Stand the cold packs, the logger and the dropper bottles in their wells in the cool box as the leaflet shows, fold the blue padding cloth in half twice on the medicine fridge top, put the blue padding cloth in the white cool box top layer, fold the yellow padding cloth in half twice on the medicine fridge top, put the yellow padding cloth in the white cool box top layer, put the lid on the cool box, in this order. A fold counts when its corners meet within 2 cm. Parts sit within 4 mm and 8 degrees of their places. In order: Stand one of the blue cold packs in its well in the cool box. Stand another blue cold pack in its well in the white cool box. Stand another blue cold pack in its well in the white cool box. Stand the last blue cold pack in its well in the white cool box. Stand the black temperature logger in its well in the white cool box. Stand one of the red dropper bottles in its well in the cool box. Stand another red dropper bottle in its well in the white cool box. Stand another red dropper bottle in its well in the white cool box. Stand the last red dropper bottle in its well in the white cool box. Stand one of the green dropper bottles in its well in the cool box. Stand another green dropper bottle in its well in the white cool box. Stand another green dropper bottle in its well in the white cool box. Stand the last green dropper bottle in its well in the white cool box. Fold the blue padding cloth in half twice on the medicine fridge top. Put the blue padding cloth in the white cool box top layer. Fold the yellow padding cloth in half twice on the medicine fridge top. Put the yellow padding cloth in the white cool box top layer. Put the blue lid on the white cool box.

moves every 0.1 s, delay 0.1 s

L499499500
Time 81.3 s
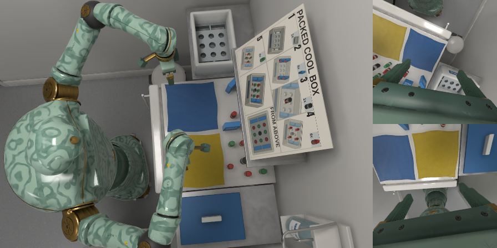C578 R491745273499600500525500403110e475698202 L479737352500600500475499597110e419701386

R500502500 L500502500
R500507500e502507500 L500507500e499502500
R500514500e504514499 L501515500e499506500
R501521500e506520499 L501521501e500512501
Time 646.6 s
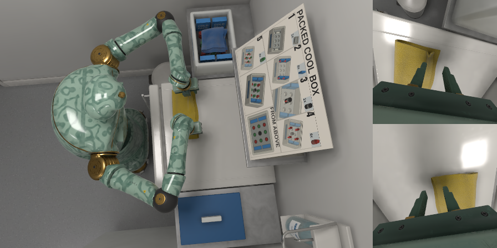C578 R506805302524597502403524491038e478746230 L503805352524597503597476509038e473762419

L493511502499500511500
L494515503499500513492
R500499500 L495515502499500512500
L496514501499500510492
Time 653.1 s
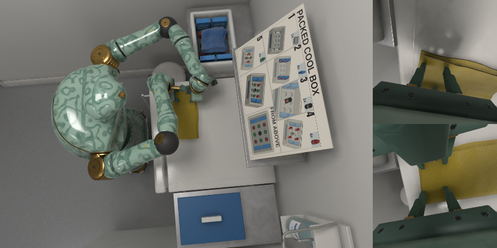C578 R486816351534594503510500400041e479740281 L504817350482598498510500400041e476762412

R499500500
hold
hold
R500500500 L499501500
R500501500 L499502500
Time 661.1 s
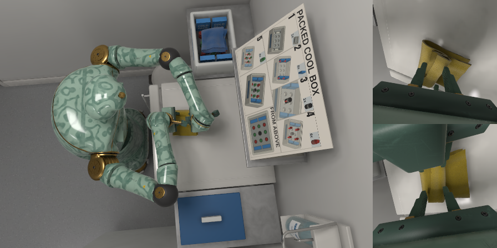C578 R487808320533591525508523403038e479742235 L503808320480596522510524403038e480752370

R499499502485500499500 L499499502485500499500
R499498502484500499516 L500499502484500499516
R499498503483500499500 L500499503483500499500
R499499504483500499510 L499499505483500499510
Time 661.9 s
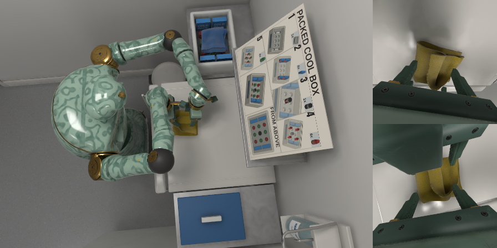C578 R487808322537591482508477403080e475729264 L503808322485596476509477403080e481765398

R499501495490500499500 L499501495490500499500
R500501488 L500501488
R500500483 L501501482
R501500481 L501501481
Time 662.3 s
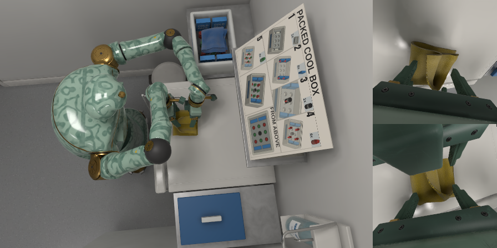C578 R487808319538588471508465407080e473727272 L504809319486593465509466407080e480771403

R501500480 L500500480
R501500479 L500499479
R501500478 L501500478
R501500479 L501500479
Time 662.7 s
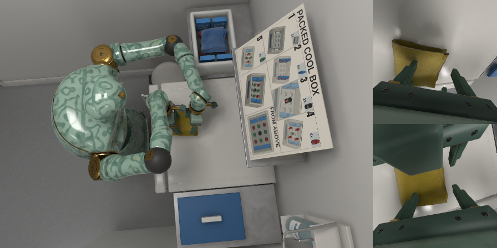C578 R488808311538588471508466406080e473726264 L504809311486593465509466406080e482771395

R500500479 L501500479500500500500
R500500479 L501500479
R501500480 L501500480
R501500481 L501500482
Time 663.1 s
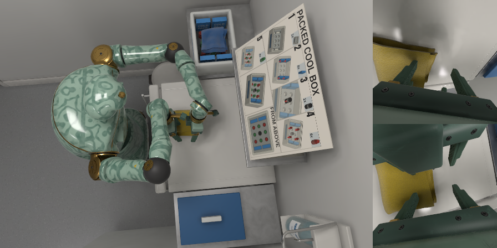C578 R489809302538588471508466406080e472725255 L505809302486593465509466406080e484770387

R500498486 L501498486
R500495492500500500497 L500495491500500500497
R499490498501500500497 L499490498501500500500
R499484503502501501492 L499484503502500500495
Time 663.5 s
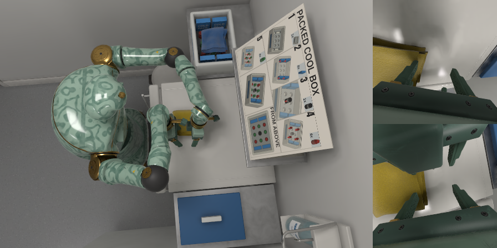C578 R489808297538588471508466406077e471725249 L506808297486593465509466406077e484769380

R499479508504501501500 L498479508504500500500
R499478511505500500500 L498478511505500500500
R499486508504500500500 L499486508504500500500
R499495503
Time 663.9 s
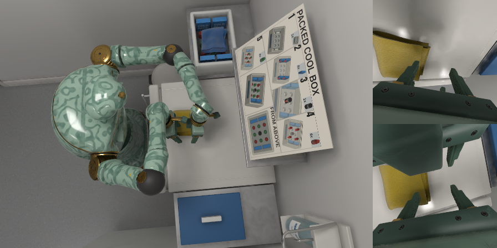C578 R489799300537590477508472404072e468722246 L505800300486594471509472405072e483763380

hold
hold
R500499495501500500494 L499499501500500500494
R501499488502500500492 L499499501500500500489
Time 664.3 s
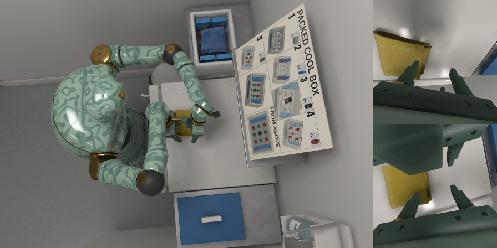C578 R489799300537590477508472404072e468722246 L505800300485595471509472404072e483761380

R502500480503500501500
R503500476504500501500 L499499499500500500494
R503500474505500501500
R503499474505500501496 L499500500501500500495
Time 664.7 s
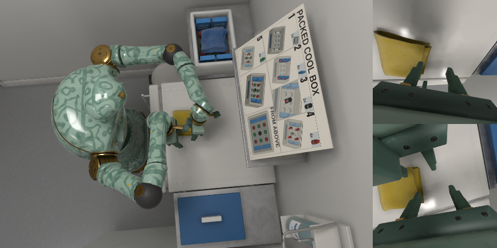C578 R490799292536592482508478403064e466724236 L505800300485595471509472404055e483761380

R503499474504500502500e491517463 L498502504502500499500
R504500474504500502500e492522463 L497503508504499498495
R504500475504500501500e489521465 L497505512506499497500
R503499475504500501500e486520467 L495507514508499496495
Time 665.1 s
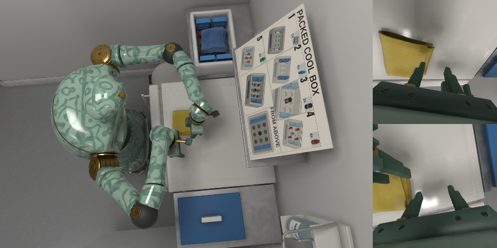C578 R492799282534593488509484402060e462731219 L505801302487596474509475404045e483761381

R502499477503500501500 L494508515509500495500
R503499480503500501500 L494508515509500495494
R502499485 L493509513509499496500e499497502
R501500490501500500500e494510489 L492510511509499496495e499498499
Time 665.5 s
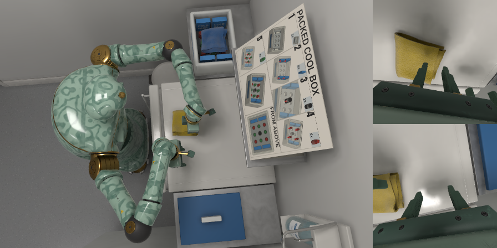C578 R494799273532594493510490401060e456738207 L503804308493599486509486401034e482758383

R500500495501500500500 L491511508509500495500e499496496
L491512506509500495500e499496494
L493512503
L496511502
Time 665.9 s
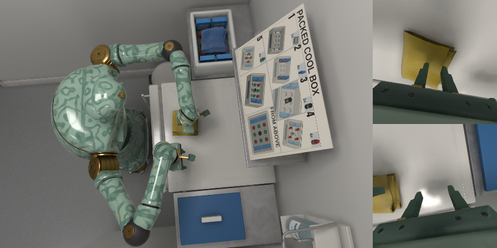C578 R494799270532595495510492401060e454741204 L499810311500600500509500400029e482757382

L499509501
L500505500
L499502500
hold
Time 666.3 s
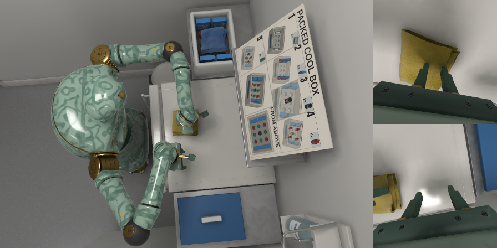C578 R494799270532595495510491401060e454741204 L498813312500600500509500400029e482759382

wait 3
L499500500
L500501500
L500502500
L499502500
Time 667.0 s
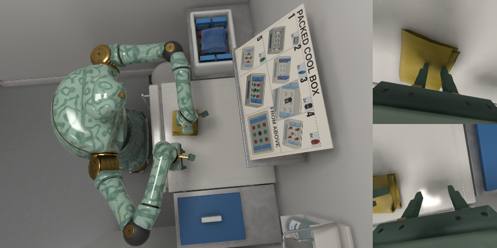C578 R494799270532595495510491401060e454741204 L498813312500600500509500400029e482759382

L499502500
L499502500
L500502500
L500502500
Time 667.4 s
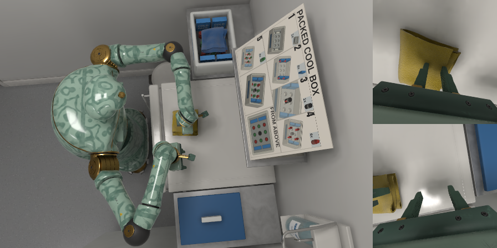C578 R494799270532595495510491401060e454741204 L498815312500600500509500400029e482760382

L500502500
L499502500
hold
L499501500501500500493
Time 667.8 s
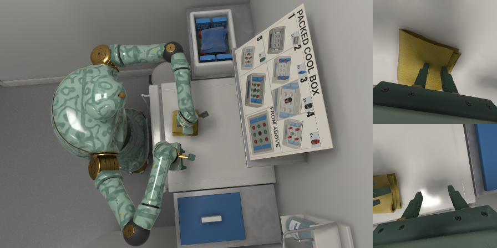C578 R494799270532595495510491401060e454741204 L498816312500600500509500400029e483761382

L500501500
hold
L500501500
L499501500500500500496
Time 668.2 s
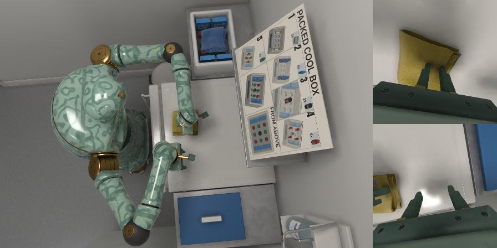C578 R494799270532595495510491401060e454741204 L498816312500600501509501400022e483761381

hold
L499501501
hold
L500501500500499500494
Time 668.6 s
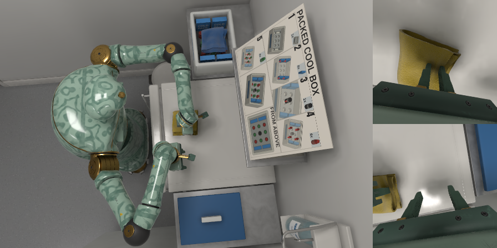C578 R494799270532595495510491401060e454741204 L498816312500600501509501400019e483761381

L500501500
hold
hold
L500502500500500499493
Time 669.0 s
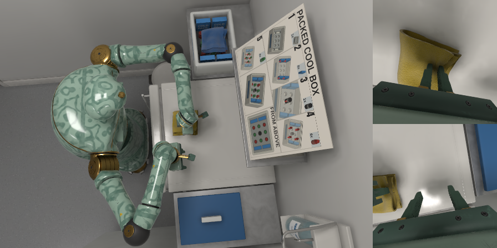C578 R494799270532595495510491401060e454741204 L498817312499600501510501400014e483761381

L500502500500500499493
L499501500
hold
hold
L500502500
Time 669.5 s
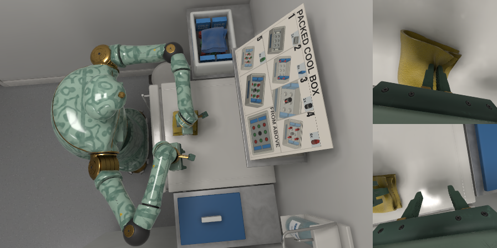C578 R494799270532595495510491401060e454741204 L498817312500600501510501401008e483761381

hold
R500499500
L499501500
hold
hold
hold
hold
L500502500
hold
hold
hold
hold
hold
hold
hold
hold
L499501500
hold
hold
L500502500
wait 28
L500500500499501500497
L499499500499501501497
